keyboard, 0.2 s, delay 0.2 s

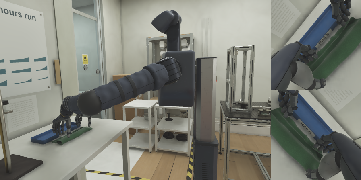R -349 371 1099, -2 100 1, -99 -3 16, 58, tips 15 10 124, 21 83 125, 4 83 125, -13 84 122, -28 86 109. L -413 372 955, -3 100 1, 75 3 -66, 57, tips 15 -11 125, 21 -83 125, 4 -83 126, -13 -83 121, -28 -86 109. Base. Camera 421, -1 14 99, 100 4 0

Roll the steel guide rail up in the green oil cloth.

R> f11 L> d1 f10 s1
